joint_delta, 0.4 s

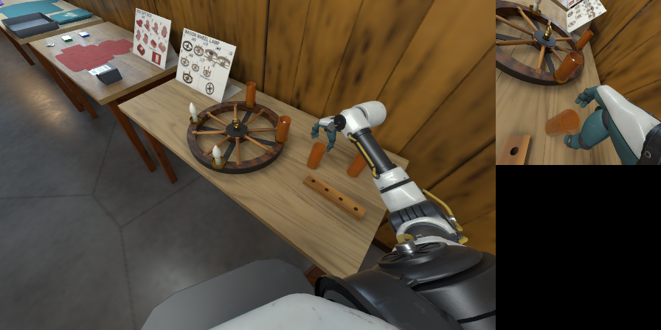R joints 14 48 91 49 -67 -2, 497 -490 944, 0 0 -100, 100 5 0, 66, tips 15 6 125, 24 88 126, 6 87 126, -10 40 66, -21 39 60. Torso joints 407. Base. Camera 67 -31 1503, 58 -21 -78, -34 -94 0

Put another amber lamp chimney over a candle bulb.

R495472467483527473501t500500500i500500500m500501500r500500500l500500500 B500500500
